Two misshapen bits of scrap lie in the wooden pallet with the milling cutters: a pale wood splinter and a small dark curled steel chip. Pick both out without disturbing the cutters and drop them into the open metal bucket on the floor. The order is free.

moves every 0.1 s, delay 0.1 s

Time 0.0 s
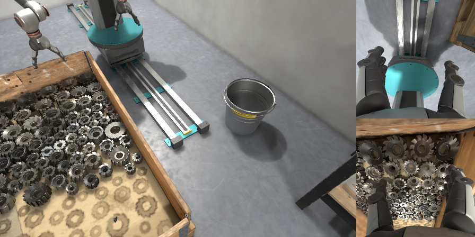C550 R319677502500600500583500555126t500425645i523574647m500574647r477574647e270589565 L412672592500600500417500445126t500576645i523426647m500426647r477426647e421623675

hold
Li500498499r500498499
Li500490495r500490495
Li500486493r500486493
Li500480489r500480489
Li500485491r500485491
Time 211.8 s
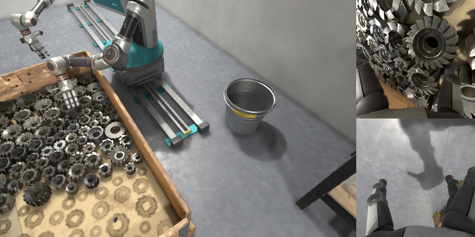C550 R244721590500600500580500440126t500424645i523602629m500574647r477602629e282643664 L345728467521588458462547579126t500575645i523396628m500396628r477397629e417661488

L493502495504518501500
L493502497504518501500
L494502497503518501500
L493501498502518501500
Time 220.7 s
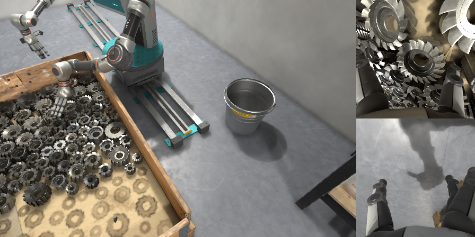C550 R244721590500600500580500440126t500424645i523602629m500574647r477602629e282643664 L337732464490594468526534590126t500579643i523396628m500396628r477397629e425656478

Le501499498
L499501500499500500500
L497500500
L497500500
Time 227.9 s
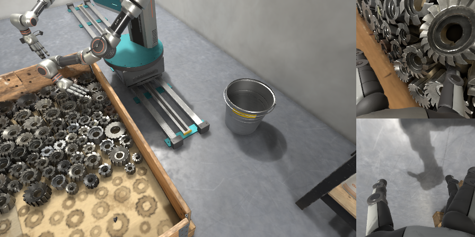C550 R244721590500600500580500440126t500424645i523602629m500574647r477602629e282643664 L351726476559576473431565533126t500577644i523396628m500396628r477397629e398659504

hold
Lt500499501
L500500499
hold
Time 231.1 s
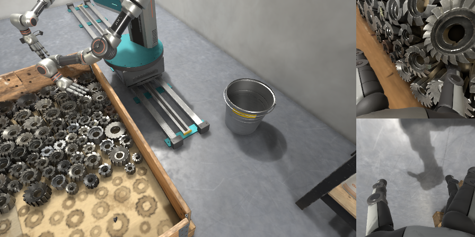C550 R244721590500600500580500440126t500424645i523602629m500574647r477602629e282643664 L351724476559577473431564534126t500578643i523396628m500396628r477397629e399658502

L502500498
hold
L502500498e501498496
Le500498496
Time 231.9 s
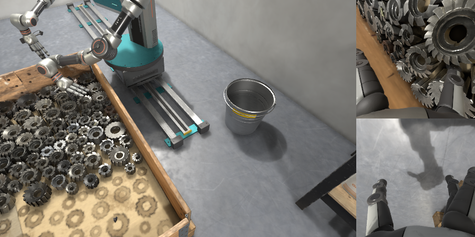C550 R244721590500600500580500440126t500424645i523602629m500574647r477602629e282643664 L352724476558577474431564534126t500579643i523396628m500396628r477397629e400658500

L498501500
L498501500
L497500500
L497500500
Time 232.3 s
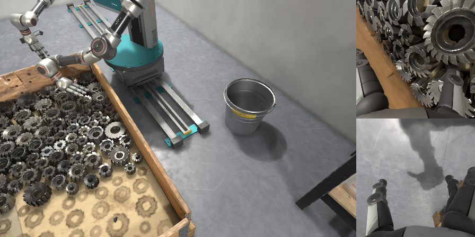C550 R244721590500600500580500440126t500424645i523602629m500574647r477602629e282643664 L351724476559577474431564534126t500577644i523396628m500396628r477397629e399658501

L498500500
hold
hold
L499501499
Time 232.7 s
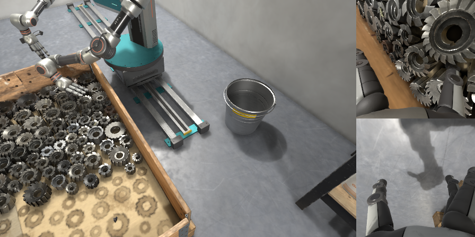C550 R244721590500600500580500440126t500424645i523602629m500574647r477602629e282643664 L350724476559577474431564534126t500577644i523396628m500396628r477397629e398657501

L498501500
L497500500
L497500500
hold
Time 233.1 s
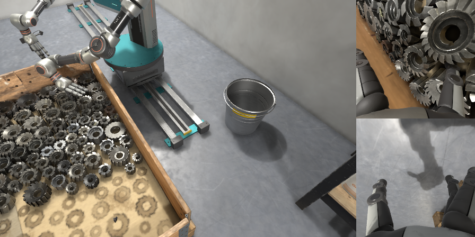C550 R244721590500600500580500440126t500424645i523602629m500574647r477602629e282643664 L350724476559577474431564534126t500576644i523396628m500396628r477397629e397657502

hold
hold
hold
L501500499
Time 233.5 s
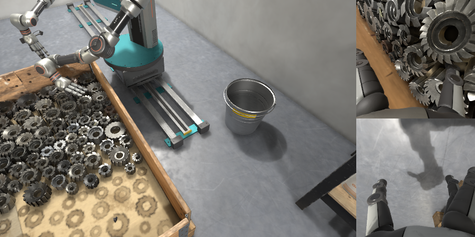C550 R244721590500600500580500440126t500424645i523602629m500574647r477602629e282643664 L349724476559577474431564534126t500577644i523396628m500396628r477397629e397657502

L501500498
L501500498
hold
hold
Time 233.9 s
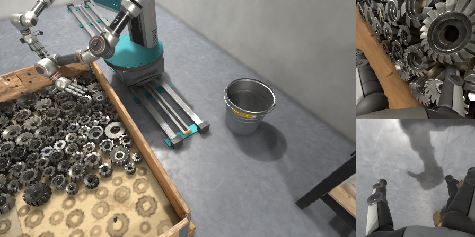C550 R244721590500600500580500440126t500424645i523602629m500574647r477602629e282643664 L349724476559577474431564534126t500577644i523396628m500396628r477397629e397657502

hold
L502500499
hold
L502501499
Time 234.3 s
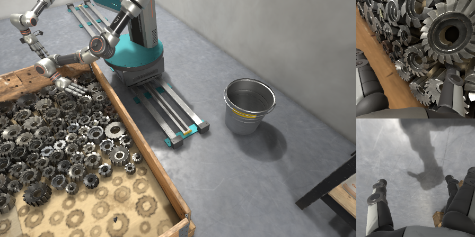C550 R244721590500600500580500440126t500424645i523602629m500574647r477602629e282643664 L350724476558577474431564534126t500577644i523396628m500396628r477397629e397657502

L503500499
L503500499
L503500499
hold
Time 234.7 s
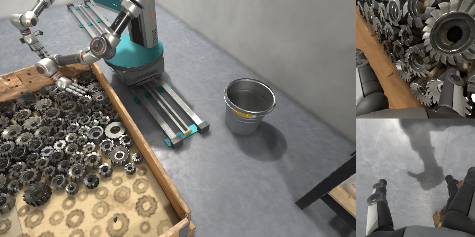C550 R244721590500600500580500440126t500424645i523602629m500574647r477602629e282643664 L351724476558577474431564534126t500578644i523396628m500396628r477397629e399658501

hold
hold
hold
hold
L499501499
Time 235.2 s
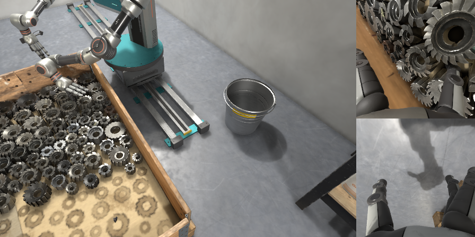C550 R244721590500600500580500440126t500424645i523602629m500574647r477602629e282643664 L351723476558577474431564534126t500578644i523396628m500396628r477397629e399658501

L498501499
hold
hold
hold
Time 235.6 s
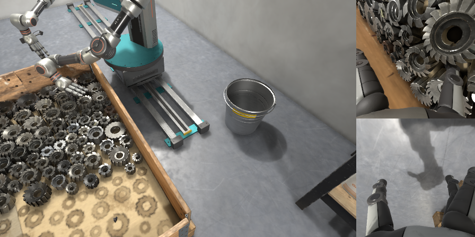C550 R244721590500600500580500440126t500424645i523602629m500574647r477602629e282643664 L350724476558577474431564534126t500576644i523396628m500396628r477397629e398657501

L499500499
hold
L499500499
hold
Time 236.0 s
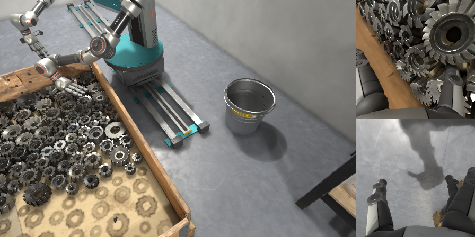C550 R244721590500600500580500440126t500424645i523602629m500574647r477602629e282643664 L350723476558577474431564534126t500576644i523396628m500396628r477397629e398657501

L500500499
hold
hold
hold
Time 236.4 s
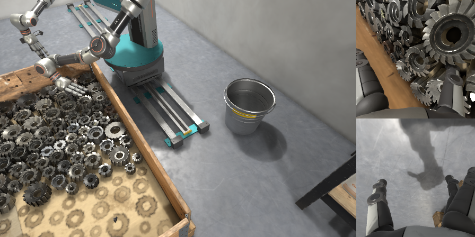C550 R244721590500600500580500440126t500424645i523602629m500574647r477602629e282643664 L350723475559577474431564534126t500576644i523396628m500396628r477397629e398657501

hold
L500500499
L499500499
L499500499
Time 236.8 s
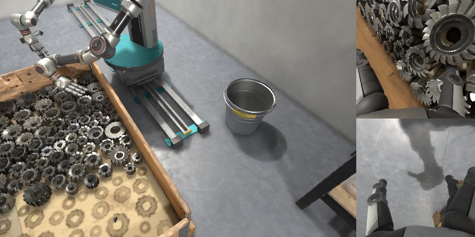C550 R244721590500600500580500440126t500424645i523602629m500574647r477602629e282643664 L350723475559577474431564534126t500576644i523396628m500396628r477397629e398657501

hold
hold
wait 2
L500501500
hold
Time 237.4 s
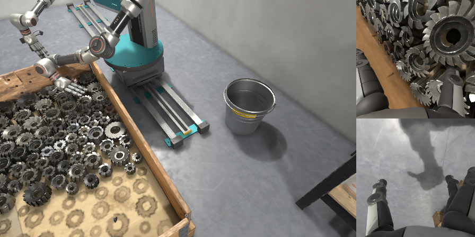C550 R244721590500600500580500440126t500424645i523602629m500574647r477602629e282643664 L350723475559576473431565533126t500576644i523396628m500396628r477397629e397657501

L500502500
hold
hold
hold
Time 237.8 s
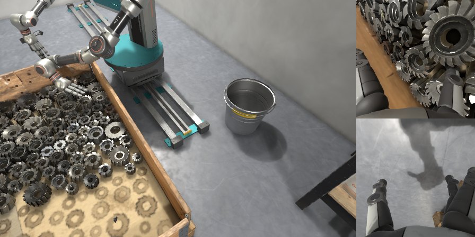C550 R244721590500600500580500440126t500424645i523602629m500574647r477602629e282643664 L350724475559576473431565533126t500576644i523396628m500396628r477397629e397657502

L500500501
L501500503
L501501504500499500500
L501502504501498499500
L501502505501498499500
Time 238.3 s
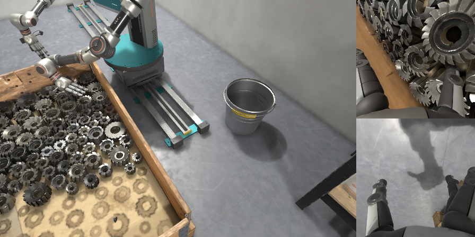C550 R244721590500600500580500440126t500424645i523602629m500574647r477602629e282643664 L350724476559576474431565533126t500576644i523396628m500396628r477397629e397657502

L501502504502498499500
L501503502
L500503501
hold
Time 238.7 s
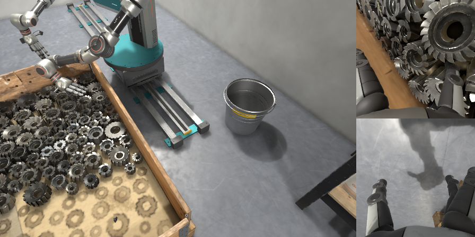C550 R244721590500600500580500440126t500424645i523602629m500574647r477602629e282643664 L350725478561576477431565532126t500576644i523396628m500396628r477397629e396657504

L500501500
L500501500
hold
hold
L500501500
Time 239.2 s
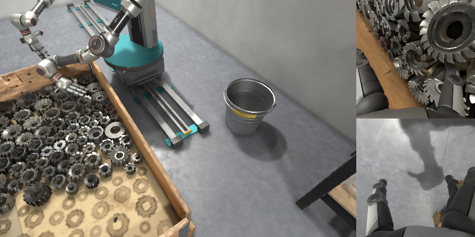C550 R244721590500600500580500440126t500424645i523602629m500574647r477602629e282643664 L350726478561576477431565532126t500576644i523396628m500396628r477397629e396657504

hold
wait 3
L500501500
hold
hold
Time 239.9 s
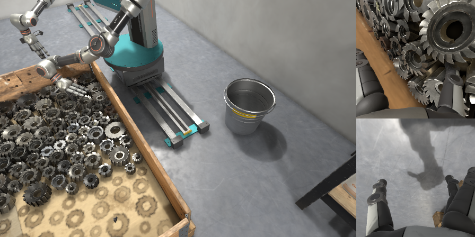C550 R244721590500600500580500440126t500424645i523602629m500574647r477602629e282643664 L350726478561576477431565532126t500576644i523396628m500396628r477397629e396657504

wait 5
L500500499499501500500
L500500498
L500500498499501501500
L500500498499501501500
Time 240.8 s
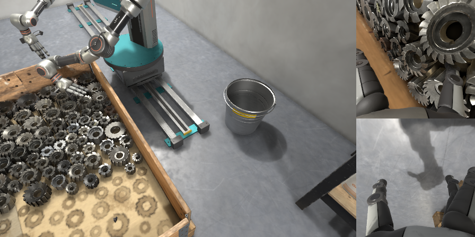C550 R244721590500600500580500440126t500424645i523602629m500574647r477602629e282643664 L350726477560576476431565533126t500576644i523396628m500396628r477397629e396657504

L500500499499501500500
L500500499
hold
hold
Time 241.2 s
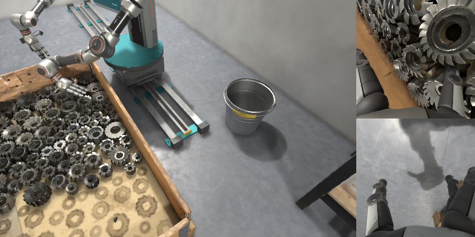C550 R244721590500600500580500440126t500424645i523602629m500574647r477602629e282643664 L350726477560576474431565533126t500576644i523396628m500396628r477397629e396657504

hold
hold
L500500499500501501500
hold
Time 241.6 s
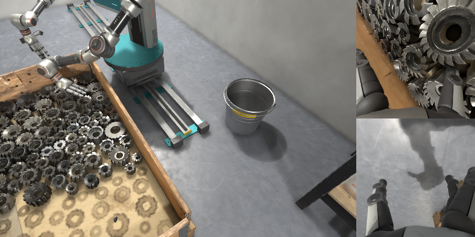C550 R244721590500600500580500440126t500424645i523602629m500574647r477602629e282643664 L350726477560576474431565533126t500576644i523396628m500396628r477397629e396657504

hold
hold
hold
L500500499t500499500
hold
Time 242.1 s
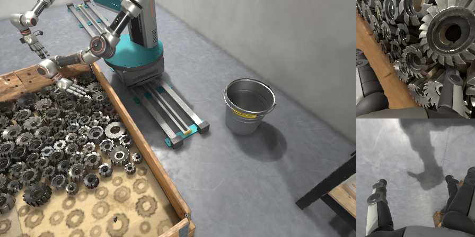C550 R244721590500600500580500440126t500424645i523602629m500574647r477602629e282643664 L350726476559576474431564533126t500576644i523396628m500396628r477397629e397658503

L500499499499500500500
Lt500499501
hold
hold
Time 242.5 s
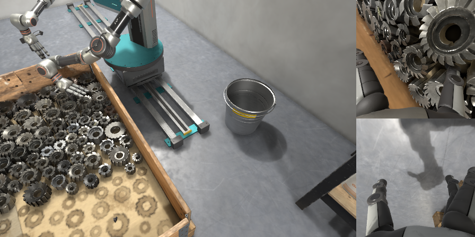C550 R244721590500600500580500440126t500424645i523602629m500574647r477602629e282643664 L350726476559576473432565534126t500577644i523396628m500396628r477397629e397658503

hold
L500498499
hold
L500498499
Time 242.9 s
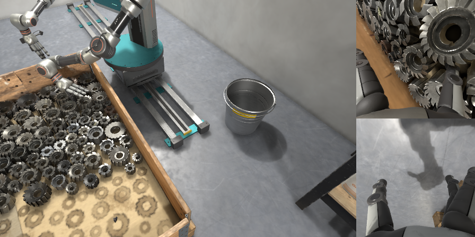C550 R244721590500600500580500440126t500424645i523602629m500574647r477602629e282643664 L350726476559576473432565534126t500577644i523396628m500396628r477397629e398658503

hold
hold
hold
L500499499
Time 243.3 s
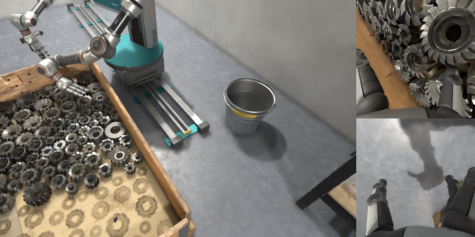C550 R244721590500600500580500440126t500424645i523602629m500574647r477602629e282643664 L350725476559576473432565534126t500577644i523396628m500396628r477397629e398658502

L500498499
L500498499
L500498499
hold
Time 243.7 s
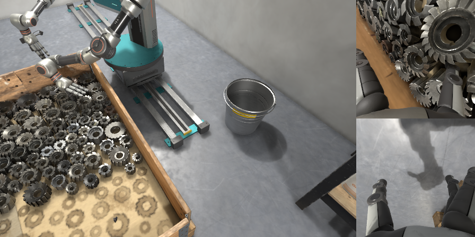C550 R244721590500600500580500440126t500424645i523602629m500574647r477602629e282643664 L350724476559576473431564534126t500577644i523396628m500396628r477397629e398658502

hold
hold
hold
L502500499
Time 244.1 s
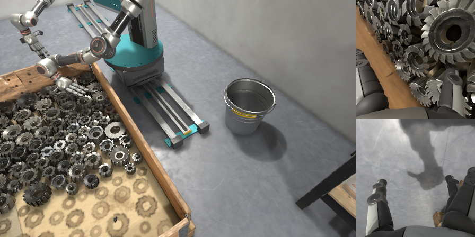C550 R244721590500600500580500440126t500424645i523602629m500574647r477602629e282643664 L350724476559576473431564534126t500576644i523396628m500396628r477397629e398658502

L503500498
hold
L502501499
L502501499
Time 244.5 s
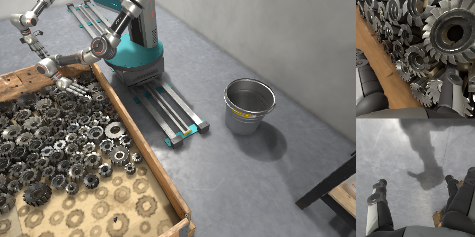C550 R244721590500600500580500440126t500424645i523602629m500574647r477602629e282643664 L351724476558577473431564534126t500577644i523396628m500396628r477397629e399658501

hold
hold
L501500498
L502500498
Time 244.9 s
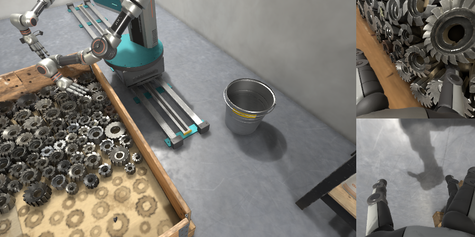C550 R244721590500600500580500440126t500424645i523602629m500574647r477602629e282643664 L351724476558577473431564534126t500577644i523396628m500396628r477397629e399658501

hold
L502501499
L501501499
L499501499
